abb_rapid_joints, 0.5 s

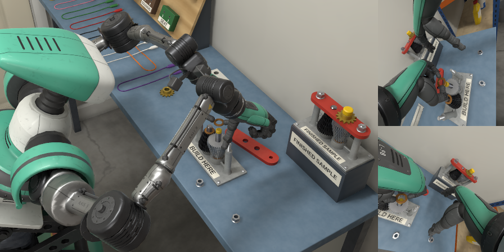R joints -13 120 73 96 100 -81 28, 609 -271 174, 0 0 -100, 99 14 0, 96, tips 15 -12 123, 23 106 124, 6 107 125, -10 40 66, -22 39 60. L joints 143 2 -79 74 87 -78 40, 576 -172 145, 2 -2 -100, -80 60 -2, 12, tips 17 -28 107, 18 -65 108, 6 -45 65, -10 -42 57, -22 -41 52. Torso joints 28. Base. Camera 206 -1052 1001, 23 70 -67, 95 -31 1
T_ROB_R: MoveAbsJ [-12.7,120.1,73.3,95.6,99.8,-81.2,27.6], vmax, fine, tool0;
T_ROB_R: g_MoveTo 96.0;
T_ROB_R: Set_thumb [15.0,-12.2,123.0];
T_ROB_R: Set_index [23.3,105.9,124.2];
T_ROB_R: Set_middle [6.2,106.6,125.4];
T_ROB_R: Set_ring [-10.1,40.4,66.2];
T_ROB_R: Set_little [-21.7,39.0,59.7];
T_ROB_L: MoveAbsJ [142.8,2.0,-78.9,73.7,87.3,-77.6,39.7], vmax, fine, tool0;
T_ROB_L: g_MoveTo 12.3;
T_ROB_L: Set_thumb [17.2,-27.5,107.0];
T_ROB_L: Set_index [17.6,-65.1,107.8];
T_ROB_L: Set_middle [6.4,-44.5,64.8];
T_ROB_L: Set_ring [-9.7,-42.2,57.5];
T_ROB_L: Set_little [-21.9,-40.8,52.3];
Set_torso [27.8];
Set_base [0.0,0.0,0.0];

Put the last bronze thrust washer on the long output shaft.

T_ROB_R: Set_thumb [15.1,-11.9,122.8];
T_ROB_R: Set_index [23.3,105.9,124.3];
T_ROB_R: Set_middle [6.3,106.7,125.4];
T_ROB_R: Set_ring [-10.2,40.6,66.1];
T_ROB_R: Set_little [-21.5,39.7,59.6];
T_ROB_L: MoveAbsJ [141.1,3.0,-79.4,75.9,86.2,-76.2,40.5], vmax, fine, tool0;
T_ROB_L: g_MoveTo 0.0;
T_ROB_L: Set_thumb [17.2,-31.8,105.4];
T_ROB_L: Set_index [17.8,-60.4,105.9];
T_ROB_L: Set_middle [6.4,-44.6,64.8];
T_ROB_L: Set_ring [-9.8,-42.4,57.3];
T_ROB_L: Set_little [-21.4,-40.8,52.9];
Set_base [0.0,-0.1,0.0];
